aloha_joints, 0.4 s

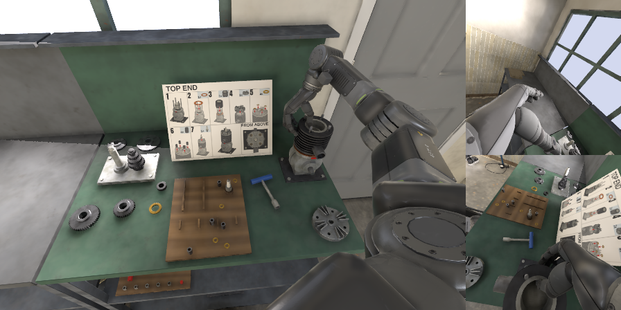R joints 61 62 -45 50 87 -100 -59, 416 -559 1002, -42 -10 -90, 60 71 -36, 25, tips 11 26 124, 21 64 125, 3 68 126, -13 65 122, -28 61 110. L joints 75 118 -17 132 103 -64 106, 284 349 1432, 71 -55 -44, -63 -78 -3, 96, tips 15 12 123, 21 -106 124, 4 -106 125, -13 -107 122, -28 -104 102. Torso joints 378. Base. Head -34 45. Camera 60 -50 1472, 58 -39 -71, -55 -83 0
[1.316, 2.062, -0.296, 2.297, 1.806, -1.121, 1.855, 1.00, 0.015, 0.012, 0.123, 0.021, -0.106, 0.124, 0.004, -0.106, 0.125, -0.013, -0.107, 0.122, -0.028, -0.104, 0.102, 1.070, 1.081, -0.778, 0.865, 1.522, -1.749, -1.023, 0.26, 0.011, 0.026, 0.124, 0.021, 0.064, 0.125, 0.003, 0.068, 0.126, -0.013, 0.065, 0.122, -0.028, 0.061, 0.110, 0.378, 0.000, 0.000, 0.000, -0.587, 0.791]

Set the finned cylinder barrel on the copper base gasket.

[1.323, 2.064, -0.303, 2.298, 1.808, -1.120, 1.852, 1.00, 0.015, 0.012, 0.123, 0.021, -0.106, 0.124, 0.004, -0.106, 0.125, -0.013, -0.107, 0.122, -0.028, -0.104, 0.102, 1.085, 1.080, -0.786, 0.879, 1.504, -1.763, -1.003, 0.10, 0.017, 0.046, 0.118, 0.020, 0.050, 0.121, 0.004, 0.059, 0.123, -0.012, 0.061, 0.121, -0.028, 0.061, 0.110, 0.379, 0.000, 0.000, 0.000, -0.586, 0.791]
